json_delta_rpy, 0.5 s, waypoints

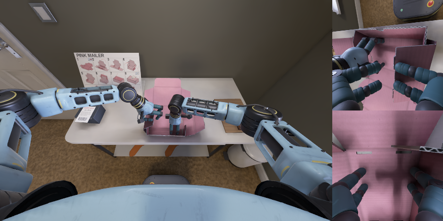R 442 -48 16, 0 0 -100, -100 4 0, 84, tips 19 -49 131, 19 51 131, -19 49 130, -19 -50 131. L 436 53 119, -2 -49 -87, 4 87 -49, 21, tips 19 19 107, 19 -18 107, -19 -18 107, -19 18 107. Base. Head 0 55. Camera 123 1 639, 57 0 -82, 0 -100 0

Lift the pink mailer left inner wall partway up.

{"right": {"position": {"x": -0.8, "y": -1.3, "z": -8.0}, "rotation": {"roll": 0.1, "pitch": 0.3, "yaw": -0.2}, "grip": 0.72, "thumb": {"thumb_x": -0.2, "thumb_y": 1.5, "thumb_z": 0.4}, "index": {"index_x": 0.0, "index_y": -2.4, "index_z": 0.7}, "middle": {"middle_x": 0.0, "middle_y": -1.3, "middle_z": 0.5}, "ring": {"ring_x": 0.0, "ring_y": 1.7, "ring_z": 0.4}}, "left": {"position": {"x": 9.1, "y": 9.7, "z": 4.1}, "rotation": {"roll": 2.6, "pitch": -0.1, "yaw": 0.0}, "grip": 0.31, "thumb": {"thumb_x": 0.0, "thumb_y": 7.8, "thumb_z": 3.2}, "index": {"index_x": 0.0, "index_y": -8.1, "index_z": 2.7}, "middle": {"middle_x": 0.0, "middle_y": -7.9, "middle_z": 2.8}, "ring": {"ring_x": 0.0, "ring_y": 8.2, "ring_z": 3.2}}, "base": {"forward": 0.0, "left": 0.1, "turn_left": 0.0}, "head": {"pan": -0.2, "tilt": -0.1}}
